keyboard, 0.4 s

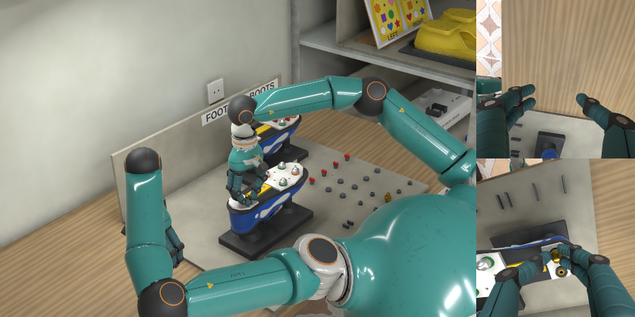R -22 905 1368, 1 100 0, -81 0 -59, 9, tips 0 -15 145, 12 10 146, -12 12 147. L -220 900 1138, 1 100 1, -82 0 58, 62, tips 0 40 145, 12 -39 146, -12 -39 147. Base. Camera 1076, -3 50 86, 100 5 0

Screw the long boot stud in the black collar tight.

R> a2 q34 z7 thumb 0 -9 2 index 0 7 2 middle 0 10 2
